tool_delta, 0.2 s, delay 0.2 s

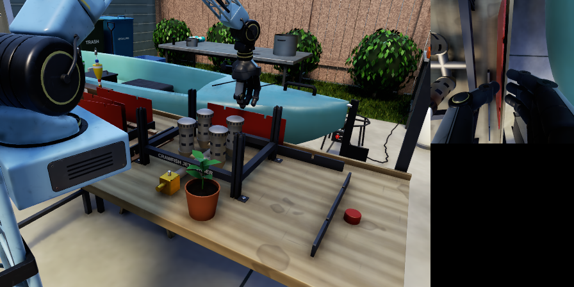R 131 369 1200, 8 99 13, 52 -15 84, 12, tips 0 -17 175, 30 17 177, 0 18 178, -30 17 177. Base. Camera 544, 1 42 91, 100 -3 0

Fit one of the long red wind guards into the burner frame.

R500501502499500499502t500498501i500500500m500499500r500500500 B500500500
